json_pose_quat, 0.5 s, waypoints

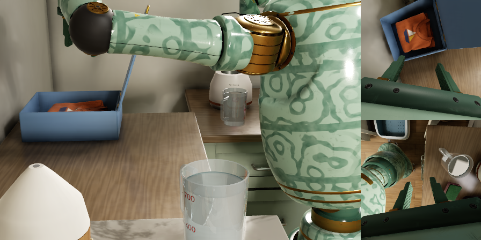R 372 -99 149, 0 0 -100, 91 -42 0, 40. L 532 356 250, 30 -12 -95, -91 -33 -25, 69. Base. Camera -543 1049 460, 69 -66 -31, -69 -72 0
{"right": {"position": [0.372, -0.099, 0.149], "rotation": [0.003, -0.842, -0.540, 0.000], "gripper": 0.040}, "left": {"position": [0.532, 0.356, 0.250], "rotation": [0.042, -0.799, 0.579, -0.157], "gripper": 0.069}, "base": [0.000, 0.000, 0.000]}

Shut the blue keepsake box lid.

{"left": {"position": [0.468, 0.325, 0.302], "rotation": [0.042, -0.846, 0.475, -0.238], "gripper": 0.056}}
